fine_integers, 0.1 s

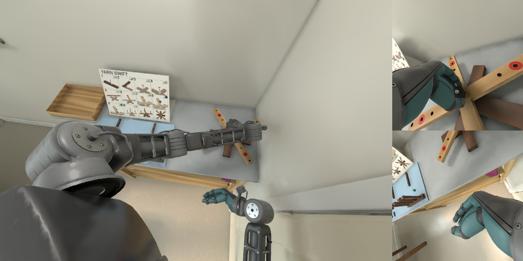R 252 79 172, -87 36 -33, 46 37 -80, 10, tips 15 34 125, 21 59 125, 4 59 125, -12 60 122. L 579 309 92, 0 1 -100, -2 -100 -1, 27, tips 16 -30 124, 24 -71 125, 6 -71 125, -10 -40 65. Base. Head 61 62. Camera 192 56 879, 23 41 -88, 87 -49 0
25212,7871,17194,-12554,-14715,4238,1001,1507,3436,12455,2075,5937,12530,399,5937,12523,-1250,6034,12194,57937,30861,9214,-31346,355,-33,2665,1556,-2957,12400,2376,-7121,12543,637,-7123,12519,-984,-4014,6534,0,0,0,10574,10807

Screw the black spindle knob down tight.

25186,7891,17194,-12552,-14715,4239,1002,1509,3413,12388,2079,5956,12537,403,5900,12482,-1252,6027,12197,57833,30906,9013,-30919,5396,135,944,1756,-5457,11400,2176,-5721,12143,537,-5723,12019,-984,-4012,6278,3,5,1,10564,10807
